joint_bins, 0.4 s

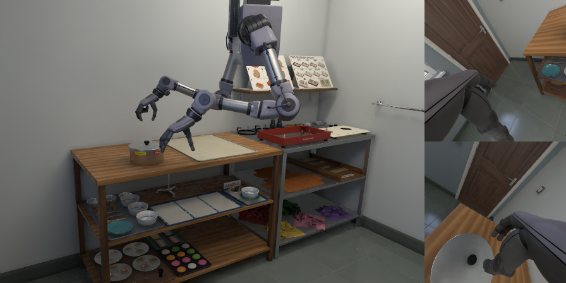R joints 9 -4 102 6 -74 -18, 529 -219 245, 4 -1 -100, 96 29 3, 50, tips 15 15 124, 23 79 125, 5 79 125, -11 40 66, -27 38 59. L joints -26 25 126 13 -62 16, 353 346 232, 0 0 -100, -100 0 0, 96, tips 15 12 123, 26 -105 124, 5 -106 125, -16 -106 122, -40 -102 103. Torso joints 695. Base. Camera 338 1679 593, -9 -97 -24, -100 8 3

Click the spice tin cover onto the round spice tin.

done
